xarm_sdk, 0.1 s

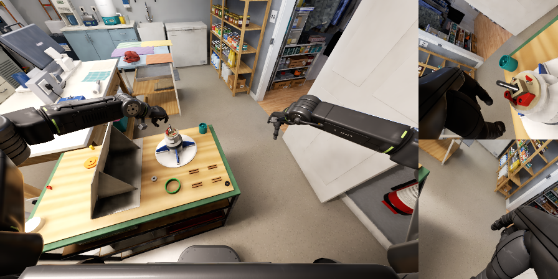R 575 -279 232, 0 0 -100, 100 0 0, 61, tips 13 -11 103, 12 89 104, 6 37 62, -8 34 56, -18 32 50. L 636 229 213, 24 15 -96, -63 78 -3, 16, tips 13 -19 104, 13 -59 105, 5 -36 62, -8 -33 55, -18 -33 50. Base. Head 0 49. Camera 133 0 668, 66 0 -75, 0 -100 0
right.set_servo_cartesian([575.2, -279.1, 232.1, -179.9, 0.1, 89.9])
right.set_gripper_position(646)
right.move_thumb(12.9, -10.8, 103.2)
right.move_index(12.2, 89.2, 103.7)
right.move_middle(5.6, 36.9, 62.3)
right.move_ring(-8.1, 33.6, 55.6)
right.move_little(-18.0, 32.4, 49.6)
left.set_servo_cartesian([635.8, 229.1, 213.3, -178.1, 16.2, -140.5])
left.set_gripper_position(164)
left.move_thumb(13.1, -19.4, 104.3)
left.move_index(13.0, -58.9, 105.3)
left.move_middle(5.1, -36.3, 62.1)
left.move_ring(-7.9, -33.4, 55.4)
left.move_little(-18.2, -32.8, 49.8)
base.move(0.0, 0.0, 0.0)
head.move(-0.1, 48.6)

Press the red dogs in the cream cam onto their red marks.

right.move_thumb(13.0, -10.9, 103.3)
right.move_index(12.2, 89.3, 104.0)
right.move_middle(5.6, 36.9, 62.4)
right.move_ring(-8.2, 34.0, 55.3)
right.move_little(-17.7, 32.4, 49.1)
left.set_servo_cartesian([634.8, 228.5, 211.8, -178.3, 11.3, -139.3])
left.set_gripper_position(169)
left.move_thumb(12.9, -19.6, 104.3)
left.move_index(13.0, -58.7, 105.3)
left.move_middle(4.8, -36.7, 62.0)
left.move_ring(-7.9, -33.4, 55.6)
left.move_little(-18.1, -32.8, 49.8)
base.move(0.0, 0.1, 0.0)
head.move(0.0, 48.6)
